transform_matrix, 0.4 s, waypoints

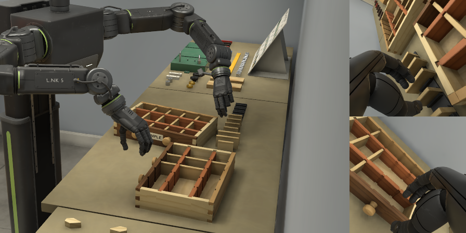R 522 -254 137, 0 1 -100, 96 27 0, 39, tips 13 14 104, 18 65 106, 3 65 105, -10 65 103, -23 67 91. L 563 225 94, 32 8 -94, -29 96 -1, 27, tips 12 -20 104, 20 -60 105, 6 -59 105, -8 -34 56, -18 -33 50. Base. Camera 1194 -1267 720, -45 81 -38, 87 50 4
right matrix: -0.273 0.962 0.001 0.522 0.962 0.273 0.006 -0.254 0.006 0.002 -1.000 0.137; gripper: 0.039; thumb: 0.013 0.014 0.104; index: 0.018 0.065 0.106; middle: 0.003 0.065 0.105; ring: -0.010 0.065 0.103; little: -0.023 0.067 0.091
left matrix: -0.903 -0.287 0.319 0.563 -0.275 0.958 0.083 0.225 -0.329 -0.013 -0.944 0.094; gripper: 0.027; thumb: 0.012 -0.020 0.104; index: 0.020 -0.060 0.105; middle: 0.006 -0.059 0.105; ring: -0.008 -0.034 0.056; little: -0.018 -0.033 0.050
base: 0.000 0.000 0.000

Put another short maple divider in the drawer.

right matrix: -0.273 0.962 0.001 0.522 0.962 0.273 0.005 -0.254 0.005 0.002 -1.000 0.137; thumb: 0.012 0.014 0.104; middle: 0.003 0.064 0.105; ring: -0.010 0.066 0.103
left matrix: -0.903 -0.283 0.323 0.563 -0.266 0.959 0.094 0.333 -0.336 -0.001 -0.942 0.071; thumb: 0.012 -0.019 0.104; ring: -0.009 -0.034 0.055
